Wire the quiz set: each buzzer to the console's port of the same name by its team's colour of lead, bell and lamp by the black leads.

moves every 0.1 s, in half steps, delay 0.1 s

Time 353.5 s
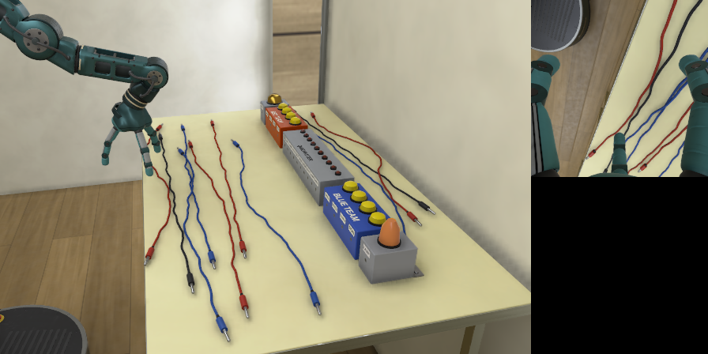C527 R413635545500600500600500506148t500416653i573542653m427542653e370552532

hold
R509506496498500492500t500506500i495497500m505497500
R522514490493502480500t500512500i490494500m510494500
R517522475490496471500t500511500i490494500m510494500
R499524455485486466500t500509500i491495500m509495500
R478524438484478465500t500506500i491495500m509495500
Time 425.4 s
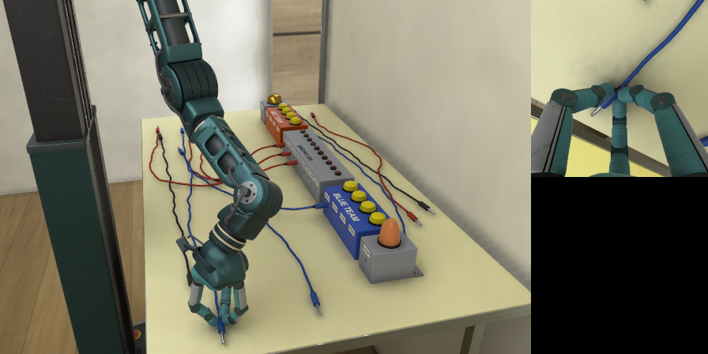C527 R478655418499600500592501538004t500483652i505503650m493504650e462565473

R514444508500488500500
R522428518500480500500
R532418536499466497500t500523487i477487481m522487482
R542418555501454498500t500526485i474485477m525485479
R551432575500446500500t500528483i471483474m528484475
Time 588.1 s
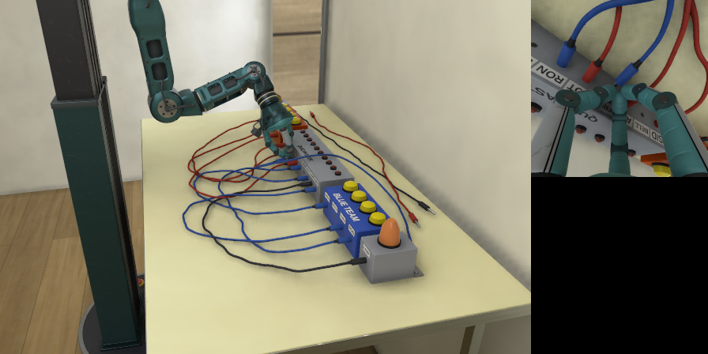C527 R513646580529595507464504593000t500487651i510506653m500500648e430606573

Rt500506497i488493493m502499498
Rt500506497i487493492m504498497
R508502502t500507497i486492492m505497497
Rt500507496i486492491m505497496
Rt500502498i492495495m500500499
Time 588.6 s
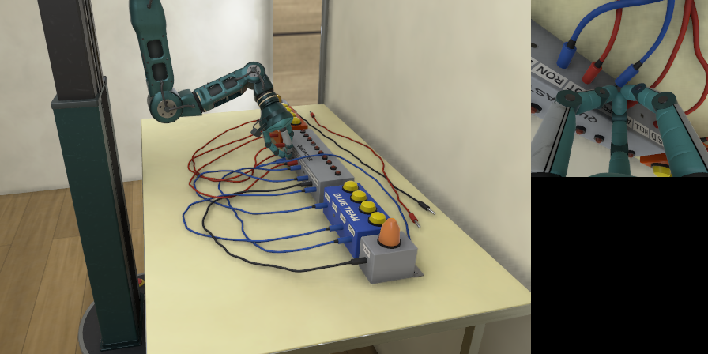C527 R513646580529596507463505593000t500489651i509505653m499500649e429606573

Rt500499500i496498497m496502501
hold
Ri496498498
R508502502
hold
hold
Rm496503502
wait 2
Rt500502500
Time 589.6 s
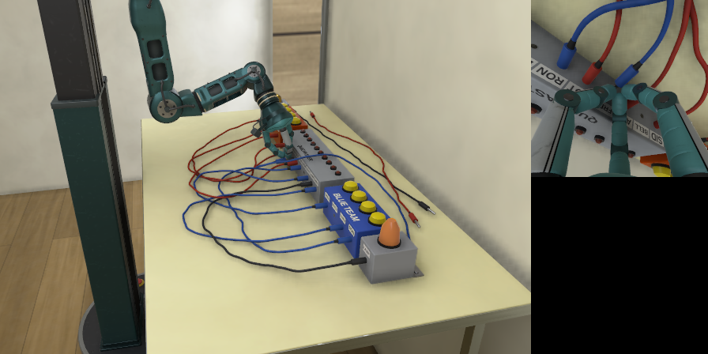C527 R513646580528596506463505593001t500487652i510506653m499501648e429606573

hold
hold
hold
hold
hold
hold
Rt500502499i496498498
Rm495503502
hold
hold
hold
hold
hold
hold
hold
hold
hold
hold
hold
hold
hold
hold
hold
hold
hold
Rm495503502
hold
hold
hold
hold
Ri497498498
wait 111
R505500503t500500499i499499499m493504503
R500500500t500496501i505503500m487508504
R494498499t500492501i511506501m481511504
R487498495500500504500t500492501i512507501m481511504
R484500495496500519500i508505500m482510504
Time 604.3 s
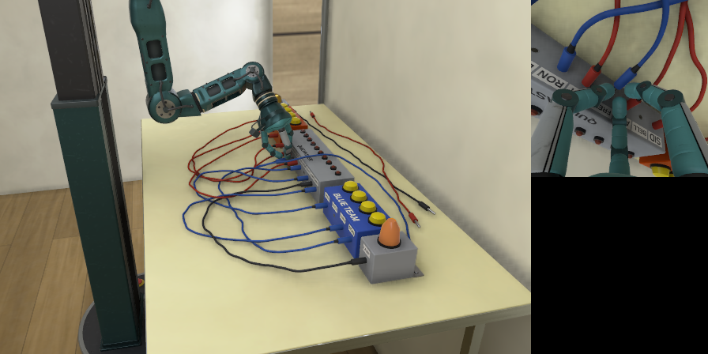C527 R511646579528596506463504593019t500481652i518511653m488507649e427606573

R483506497493500531500i503502500m486508504
R483512497494500526500m491505503
R483516497i499499500
R485518498m498501502
R488522500i498499500
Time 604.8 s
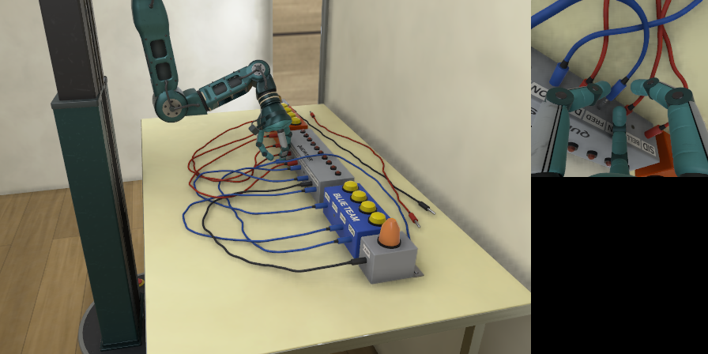C527 R507648577513599503463502593030t500478652i521512653m478512652e431606574

Rm499501502
hold
Rm498501502
hold
R495506504t500503500i497498500m500500502
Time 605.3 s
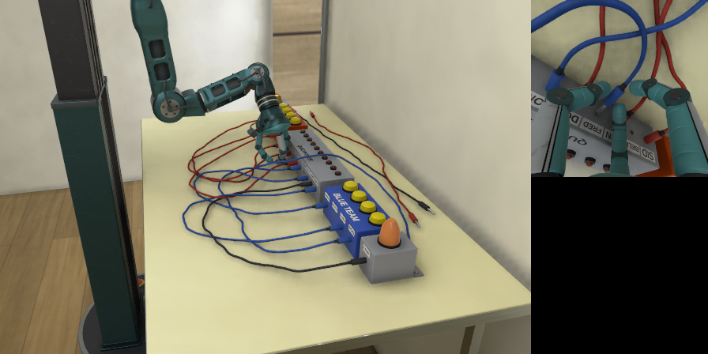C527 R507649577513599503463502593027t500478652i520511653m482510652e431606574

R490508506t500505500i495497499m504498500
R487510506i495497499m504497500
Rt500505500i495497500m504498500
R495506504t500501500i496497500m500500501
Ri496498500m498501501
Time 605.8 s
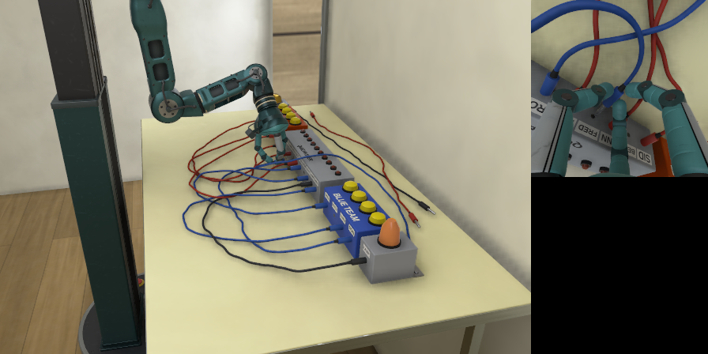C527 R505650578513599503463502593015t500483653i514508653m488507652e429606573

Rt500500499i495497499
Ri495497499
Ri495497499
Ri497498500
R501500503500502504500t500512495i486492491m513493493
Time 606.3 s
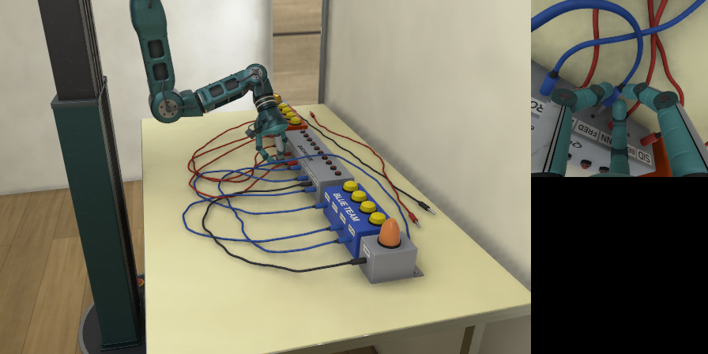C527 R505650578513599503463502593013t500482653i511506653m488507652e429606573

R504496500499504506500t500523488i473485479m525485482
R505494499498504508500t500531481i465480467m533481471
R504494498499502506500
R504492498499502506500i468482470m529483473
R502492497499502506500
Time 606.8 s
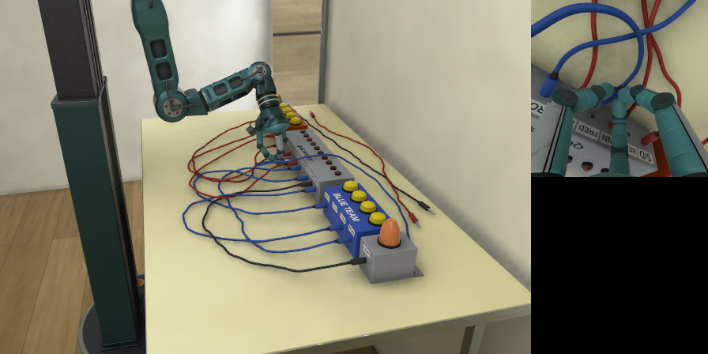C527 R505649578507600502466500594004t500483652i505503650m494504649e433605574

Ri471483472
hold
hold
hold
hold
